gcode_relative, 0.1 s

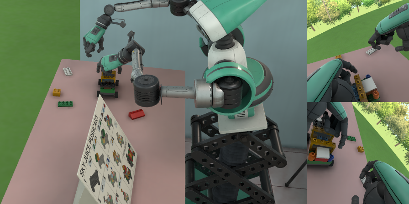R 647 -316 96, 4 -3 -100, 55 83 -1, 26, tips 16 18 106, 16 76 108, 6 43 74, -10 40 66, -21 39 60. L 562 -192 91, 6 -40 -92, -99 -11 -2, 54, tips 16 0 125, 15 -95 125, 6 -44 67, -10 -43 59, -22 -40 52. Base. Camera 349 1708 1251, 0 -82 -57, -100 -6 8

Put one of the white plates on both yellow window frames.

T1 G91 G1 X15.7 Y3.4 Z-6.0 A-0.4 B-0.6 C-3.9 S26.2
T2 G91 G1 X-0.3 Y0.0 Z9.3 A0.0 B0.0 C0.0 S60.4
T2 M100 (middle) 0.0 -1.1 1.2
T2 M100 (ring) 0.0 1.1 4.8
